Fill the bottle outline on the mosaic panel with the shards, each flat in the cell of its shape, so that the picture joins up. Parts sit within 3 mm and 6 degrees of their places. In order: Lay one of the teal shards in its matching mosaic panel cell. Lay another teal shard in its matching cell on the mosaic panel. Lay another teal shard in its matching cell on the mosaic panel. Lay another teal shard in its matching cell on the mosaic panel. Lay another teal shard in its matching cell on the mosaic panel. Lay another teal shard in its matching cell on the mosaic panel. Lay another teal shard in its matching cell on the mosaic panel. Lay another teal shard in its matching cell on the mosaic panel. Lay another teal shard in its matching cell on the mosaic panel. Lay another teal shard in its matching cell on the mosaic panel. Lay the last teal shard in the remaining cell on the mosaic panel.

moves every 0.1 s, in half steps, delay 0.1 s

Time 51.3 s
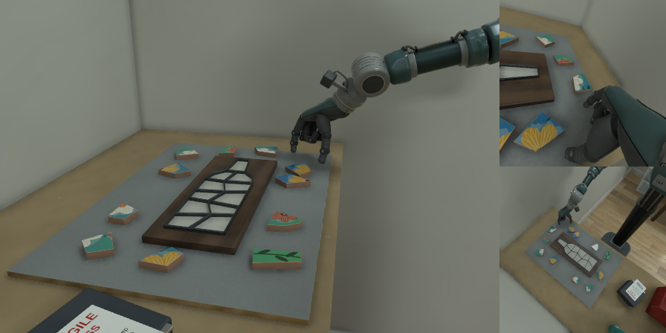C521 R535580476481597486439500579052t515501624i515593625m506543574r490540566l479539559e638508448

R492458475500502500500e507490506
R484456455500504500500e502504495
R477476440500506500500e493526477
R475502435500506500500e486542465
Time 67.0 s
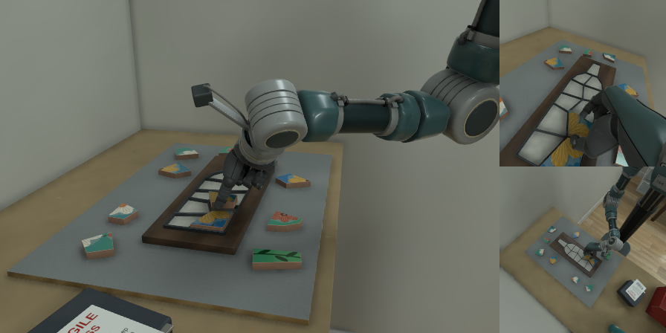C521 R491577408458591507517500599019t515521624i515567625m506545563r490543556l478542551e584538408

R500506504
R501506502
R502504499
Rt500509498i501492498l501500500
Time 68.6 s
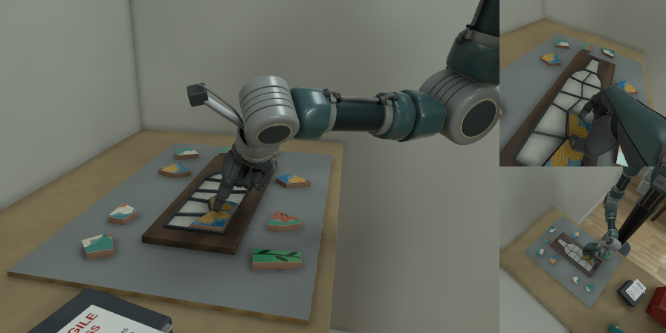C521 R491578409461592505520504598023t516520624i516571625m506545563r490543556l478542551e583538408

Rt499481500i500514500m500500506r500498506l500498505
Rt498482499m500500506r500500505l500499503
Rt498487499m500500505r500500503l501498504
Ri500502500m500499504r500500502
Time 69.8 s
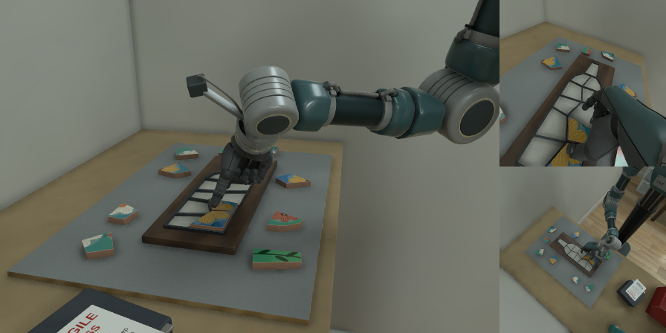C521 R490575411460592505519503598042t515507624i515586625m506543574r490540566l479539559e583538408

R472486585501490508500e502486562
R464490608503486512500e506482573
R461492616503486514500e507478575
R463496619503484512500e506474571
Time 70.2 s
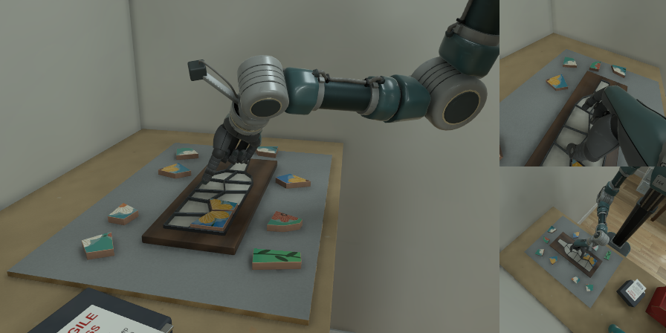C521 R482572433453588502510503599043t515507625i515586625m506543574r490540566l479539559e583534424

R461498620503484512500e504470568
R461502620503484514500e500468563
R462506622503484514500e496468558
R462508622503486514500e486468551
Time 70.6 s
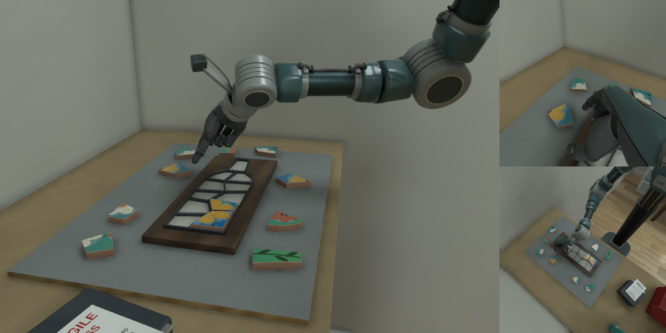C521 R473573459445584498498501600043t515507625i515586625m506543574r490540566l479539559e583528437

R463512619501486513500e478466546
R463514610501486513500
R469516597500488511500
R479518569501490508500
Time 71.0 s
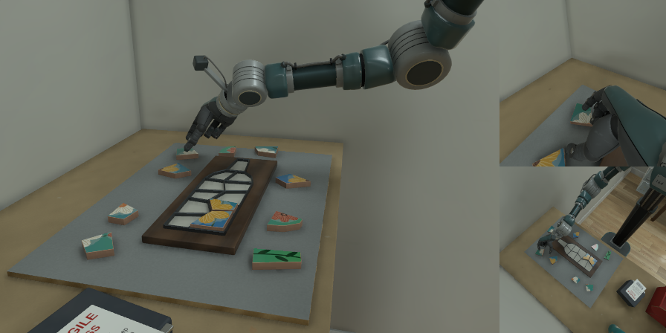C521 R466575481440579493489500599043t515507625i515586625m506543574r490540566l479539559e579522444

R489518541
R497514514501498502500
R500504500
hold
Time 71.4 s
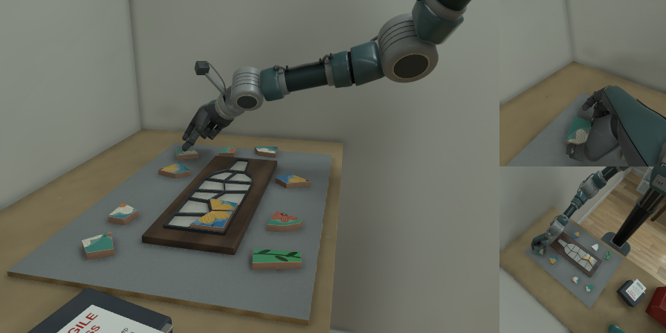C521 R463578489438578491485500599043t515507625i515586625m506543574r490540566l479539559e574519446

R501498497
R501502497t500502500i500497500
R502516499500496500500t500504500i500495500
R502528499500492500500
R502524499500492500500t500504500i500495500
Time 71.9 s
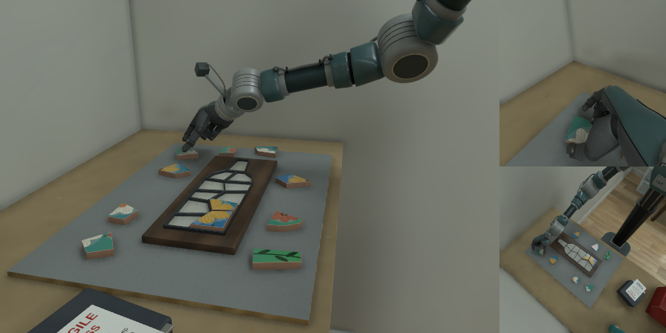C521 R463580489438578490484500599040t515509625i515584625m506543574r490540566l479539559e574520445

R501514497t500503500i500495500
R501508497t500503500i500495500
R501506497t500503500i500495500
R501506497t500504500i500495500
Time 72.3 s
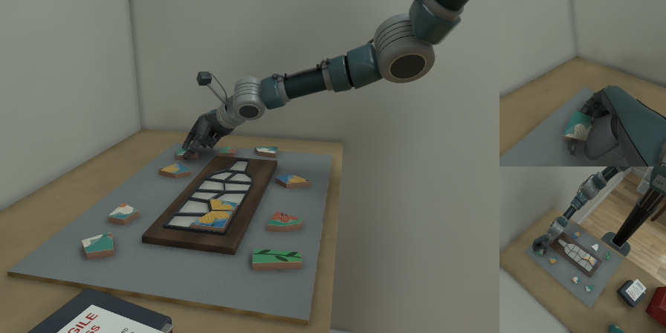C521 R463584489438578488481500598032t515513624i515577626m506543574r490540566l479539559e572520445

R501506497t500504500i499500500
Rt500506499i500495499m500500499r500500499
R503502497t500512499i501488498m500500497r500500497l500501498
R503490492t500517497i501482496l501500497
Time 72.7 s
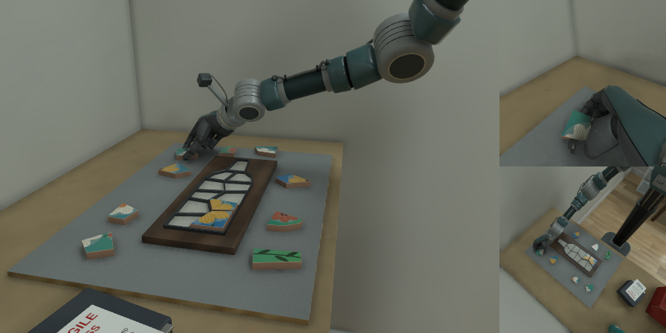C521 R463585489438577488481500598030t516514624i515576625m506543574r490540566l479539559e572520444

R508474484502502499500m500500497r500500497l501500497
R516460461500508500500t501519497i502482496m500500497r500500497l501500498e538510502
R527458435500514500500m500500497r500500497l500500498e546520492
R534462410500518500500m500500497r500500497l500500498e547532472
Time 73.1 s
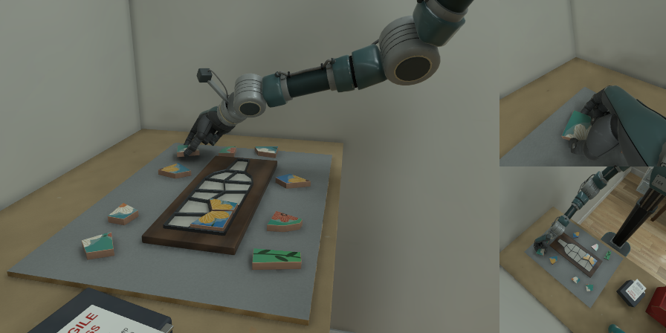C521 R465581485438578489483500599028t515516624i514574625m506543570r490540562l479539556e576521445

R539472395500522500500e542540455
R542482387500524500500t501518497m500500497r500501497l500501498e535542442
R541490386500524500500e527540435
R542494386500524500500m500500497l500501498e519536430
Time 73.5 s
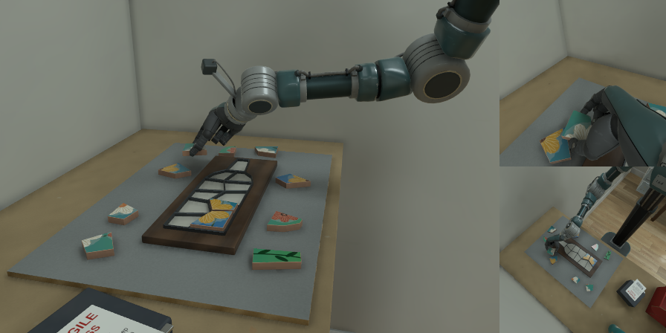C521 R473574465437578499498500600028t515516624i515574625m506543567r491540559l479540554e586529436

R542500387500524500500m500501498r499501498e514534425
R537506396500522500500e510528429
R532512411500518500500e504522436
R522514437500514500500m500501499r500502499l500501499e502514454
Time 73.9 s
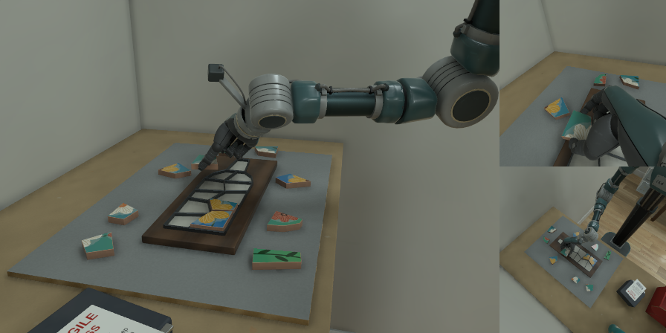C521 R481574443438578510515500599028t515516624i515574625m506544564r490542557l479541552e590536421

R514516460500508500500
R507510480
hold
hold
